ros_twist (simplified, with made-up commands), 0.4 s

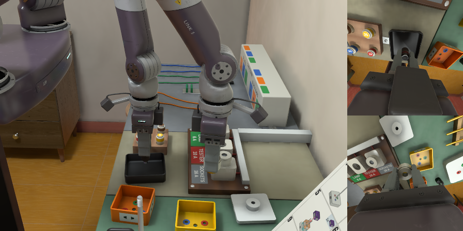R 514 -151 137, 1 0 -100, -14 -99 0, 35. L 351 -27 79, -1 0 -100, 0 -100 0, 20. Base. Camera 453 -812 620, -3 87 -49, 100 4 1

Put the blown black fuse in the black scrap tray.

right_twist: {linear: {x: 0.000, y: 0.000, z: 0.000}, angular: {x: 0.00, y: 0.00, z: 0.00}}
right_gripper: {position: 0.025}
left_twist: {linear: {x: -0.001, y: -0.002, z: -0.062}, angular: {x: 0.00, y: 0.00, z: 0.00}}
left_gripper: {position: 0.039}
cmd_vel: {linear: {x: 0.000, y: 0.000}, angular: {z: 0.000}}
